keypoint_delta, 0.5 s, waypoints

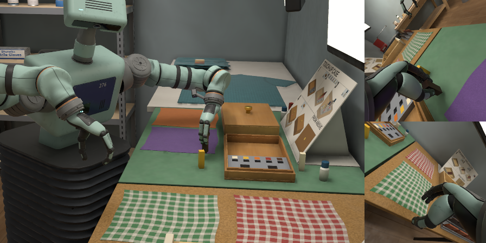R -200 411 1001, 0 100 0, 94 0 -33, 44, tips 13 11 104, 20 67 105, 5 68 105. L 81 491 1361, 0 100 0, 26 0 97, 11, tips 12 -26 104, 21 -49 106, 6 -52 105. Base. Camera 553, 0 30 95, 100 -1 0

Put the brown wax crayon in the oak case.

R499500500496500501505500498t500500500i500500500m500500500 L555441487511501462520497484t502489497i499507498m499505498 B500500500
